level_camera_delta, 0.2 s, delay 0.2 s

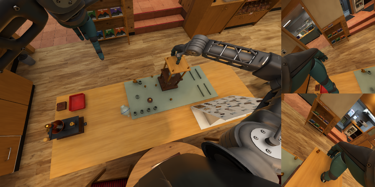R 244 515 482, 9 100 2, -22 0 97, 54, tips 15 12 125, 23 81 126, 6 81 125, -11 43 56. L -158 233 280, 0 100 0, 52 0 -86, 96, tips 15 12 123, 21 -106 124, 4 -106 125, -13 -107 122. Head -31 67. Camera 797, 0 92 39, 100 0 0

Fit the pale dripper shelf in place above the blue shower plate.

R500497500500500500509t500495500i500505500m500505500r500500500 L500500500
